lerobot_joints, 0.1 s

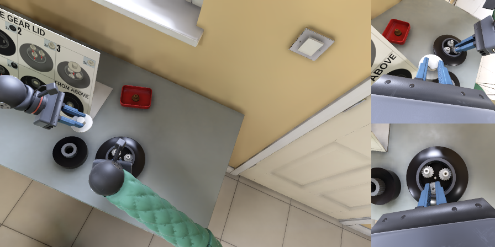R joints 66 25 -66 127 -124 99 55, 614 78 49, 37 24 -90, 56 -83 0, 13. L joints 75 76 -69 132 -88 48 -1, 636 245 129, 42 -63 -66, -83 -56 0, 24. Torso joints 452. Camera 471 -118 905, 44 10 -89, 57 -80 18
{"right_j1.pos": 66.4, "right_j2.pos": 24.9, "right_j3.pos": -66.5, "right_j4.pos": 127.0, "right_j5.pos": -123.7, "right_j6.pos": 98.8, "right_j7.pos": 55.3, "right_grip.pos": 12, "left_j1.pos": 74.8, "left_j2.pos": 76.3, "left_j3.pos": -69.4, "left_j4.pos": 132.4, "left_j5.pos": -88.3, "left_j6.pos": 47.7, "left_j7.pos": -1.1, "left_grip.pos": 22, "t1.pos": 452.2}

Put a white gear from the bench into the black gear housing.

{"right_j1.pos": 66.1, "right_j2.pos": 25.1, "right_j3.pos": -66.8, "right_j4.pos": 127.0, "right_j5.pos": -124.2, "right_j6.pos": 98.5, "right_j7.pos": 55.2, "right_grip.pos": 0, "left_j1.pos": 74.8, "left_j2.pos": 76.3, "left_j3.pos": -69.4, "left_j4.pos": 132.4, "left_j5.pos": -88.3, "left_j6.pos": 47.7, "left_j7.pos": -1.1, "left_grip.pos": 0, "t1.pos": 452.3}
